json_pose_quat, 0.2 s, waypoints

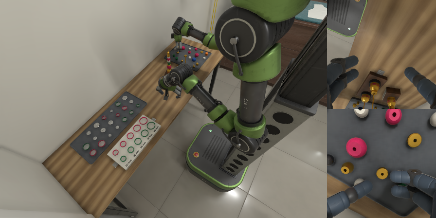R 609 -305 856, 1 0 -100, -66 75 -1, 24, tips 0 -21 129, 12 20 131, -12 20 131. L 376 144 936, 10 -25 -96, 93 37 0, 71, tips 0 45 145, 12 -43 146, -12 -43 147. Base. Camera 29 603 1629, 38 -42 -82, -82 -57 -8
{"right": {"position": [0.609, -0.305, 0.856], "rotation": [0.003, -0.355, 0.935, -0.002], "gripper": 0.024, "thumb": [0.000, -0.021, 0.129], "index": [0.012, 0.020, 0.131], "middle": [-0.012, 0.020, 0.131]}, "left": {"position": [0.376, 0.144, 0.936], "rotation": [0.115, 0.558, 0.818, -0.077], "gripper": 0.071, "thumb": [0.000, 0.045, 0.145], "index": [0.012, -0.043, 0.146], "middle": [-0.012, -0.043, 0.147]}, "base": [0.000, 0.000, 0.000]}

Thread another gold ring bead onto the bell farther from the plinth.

{"right": {"position": [0.610, -0.307, 0.826], "gripper": 0.023, "index": [0.012, 0.019, 0.131], "middle": [-0.012, 0.019, 0.131]}, "left": {"rotation": [0.113, 0.561, 0.816, -0.078], "gripper": 0.072}, "base": [0.000, -0.001, 0.000]}
